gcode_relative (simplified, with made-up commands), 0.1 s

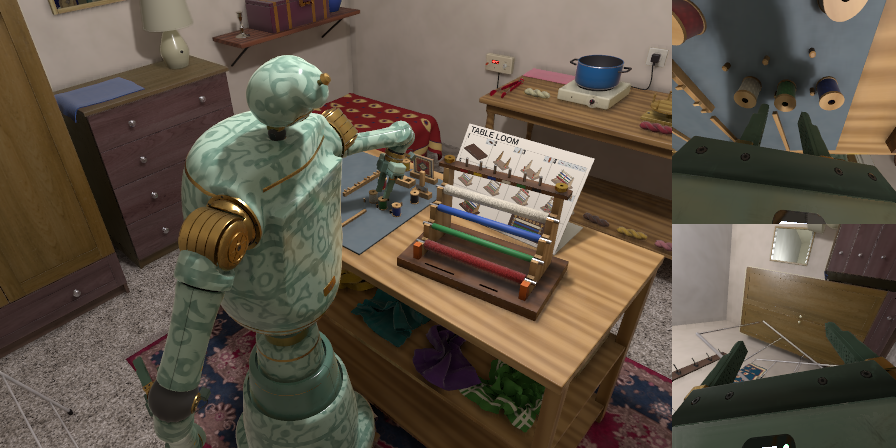R -229 -271 786, -80 45 40, -14 52 -85, 110. L 43 607 855, -22 -26 -94, 75 -66 0, 42. Base. Camera 627 -808 1767, -40 73 -56, 90 44 -7

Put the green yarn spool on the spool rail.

T2 G91 G1 X-0.4 Y-0.2 Z-7.7
